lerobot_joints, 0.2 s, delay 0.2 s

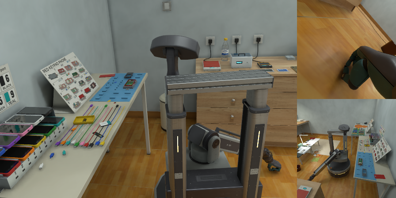R joints 56 57 301 -40 -32 62, 436 -655 -2, -1 0 -100, 2 -100 0, 0, tips 18 38 104, 19 56 103, 7 33 79, -8 29 71, -17 30 62. Torso joints 120. Base. Camera -1154 263 1405, 91 2 -40, -1 -100 -7
{"j1.pos": 55.8, "j2.pos": 57.4, "j3.pos": 301.3, "j4.pos": -39.7, "j5.pos": -31.6, "j6.pos": 62.3, "grip.pos": 0, "thumb_x.pos": 17.8, "thumb_y.pos": 38.2, "thumb_z.pos": 103.7, "index_x.pos": 19.3, "index_y.pos": 55.8, "index_z.pos": 102.9, "middle_x.pos": 6.5, "middle_y.pos": 32.7, "middle_z.pos": 78.9, "ring_x.pos": -8.3, "ring_y.pos": 29.2, "ring_z.pos": 71.2, "little_x.pos": -16.6, "little_y.pos": 30.4, "little_z.pos": 62.0, "t1.pos": 119.6, "forward.pos": 0.0, "left.pos": 0.0, "turn_left.pos": 0.0}

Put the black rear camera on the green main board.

{"j1.pos": 55.8, "j2.pos": 58.3, "j3.pos": 293.3, "j4.pos": -38.8, "j5.pos": -32.3, "j6.pos": 61.2, "grip.pos": 0, "thumb_x.pos": 17.8, "thumb_y.pos": 42.1, "thumb_z.pos": 101.8, "index_x.pos": 19.8, "index_y.pos": 51.7, "index_z.pos": 101.2, "middle_x.pos": 6.5, "middle_y.pos": 31.7, "middle_z.pos": 74.8, "ring_x.pos": -8.3, "ring_y.pos": 28.2, "ring_z.pos": 67.2, "little_x.pos": -16.6, "little_y.pos": 30.5, "little_z.pos": 59.5, "t1.pos": 119.6, "forward.pos": 0.0, "left.pos": 0.0, "turn_left.pos": 0.0}
